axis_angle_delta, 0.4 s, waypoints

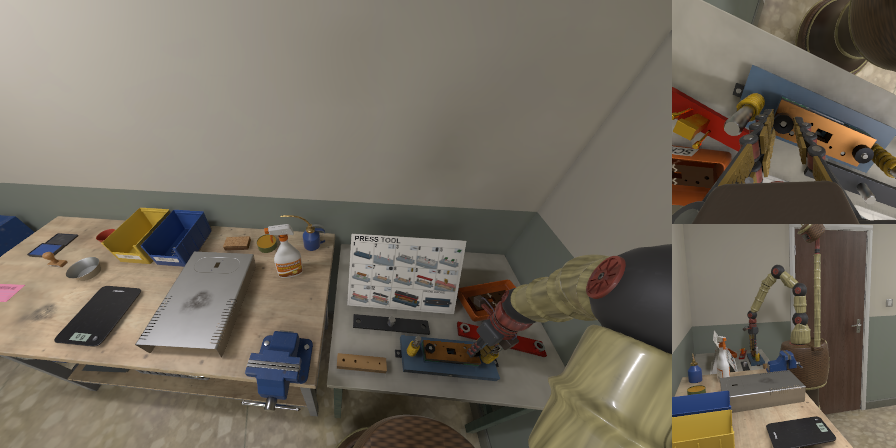R 369 -240 939, 0 0 -100, -40 92 0, 27. Base. Camera 58 193 1753, 73 3 -68, 5 -100 0

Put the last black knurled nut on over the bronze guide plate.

position: 0.0 0.0 -0.1; rotation: -0.03 0.00 -1.00 17.7; gripper: 4.2
base: 0.0 0.0 0.0
